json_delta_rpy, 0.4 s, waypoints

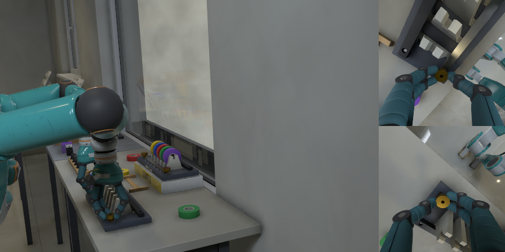R 397 -154 40, 0 -1 -100, -67 74 -1, 16, tips 0 -17 145, 12 17 146, -12 16 146. L 394 97 42, 0 1 -100, -85 -53 -1, 17, tips 0 18 145, 12 -15 146, -12 -15 146. Base. Camera 182 -1313 487, 36 91 -18, 92 -38 -6

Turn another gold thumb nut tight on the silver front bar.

{"right": {"position": {"x": -1.0, "y": 0.2, "z": 0.9}, "rotation": {"roll": 0.0, "pitch": -0.1, "yaw": -25.7}, "grip": 0.16, "thumb": {"thumb_x": 0.0, "thumb_y": -2.7, "thumb_z": 0.2}, "index": {"index_x": 0.0, "index_y": 2.1, "index_z": -0.1}, "middle": {"middle_x": 0.0, "middle_y": 2.1, "middle_z": 0.0}}, "left": {"position": {"x": 0.6, "y": 0.5, "z": 1.1}, "rotation": {"roll": 0.0, "pitch": 0.3, "yaw": -25.7}, "grip": 0.16, "thumb": {"thumb_x": 0.0, "thumb_y": 2.7, "thumb_z": 0.1}, "index": {"index_x": 0.0, "index_y": -2.2, "index_z": 0.0}, "middle": {"middle_x": 0.0, "middle_y": -3.0, "middle_z": 0.0}}, "base": {"forward": -0.1, "left": -0.5, "turn_left": 0.0}}
